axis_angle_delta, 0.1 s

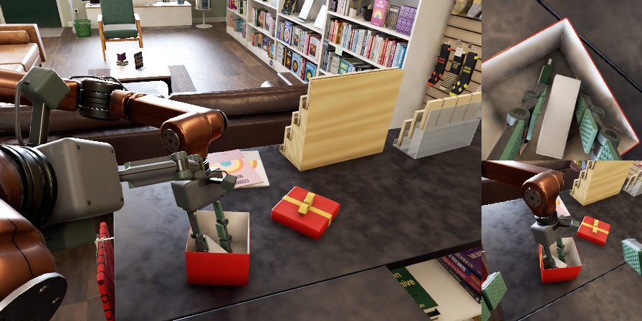R 492 -288 375, 48 69 -54, 87 -34 35, 138. L 621 -123 58, 15 -30 -94, -90 -44 0, 42. Camera 491 -662 632, 27 81 -52, 95 -30 3

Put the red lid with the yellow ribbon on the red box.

right position: 0.0 0.0 0.0
left position: 0.0 0.1 0.6
